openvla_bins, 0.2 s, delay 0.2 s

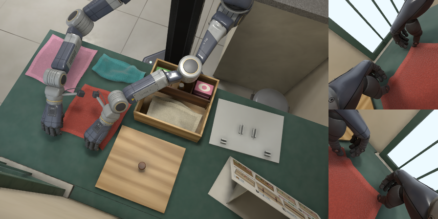R -449 84 1122, -16 53 83, -7 84 -54, 15, tips 15 32 124, 21 62 126, 4 62 126, -13 63 121, -28 65 110. L -296 132 1110, -16 53 83, 68 -55 48, 17, tips 16 -30 125, 21 -62 125, 4 -62 125, -13 -63 121, -27 -65 109. Base. Camera 1130, 7 -36 -93

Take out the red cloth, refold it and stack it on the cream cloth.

135 118 128 133 129 123 69 128 127 128 128 131 128 128 131 128 128 131 128 129 131 128 133 119 128 133 129 122 72 129 131 128 128 125 128 128 125 128 128 126 128 128 125 128 128 128 128
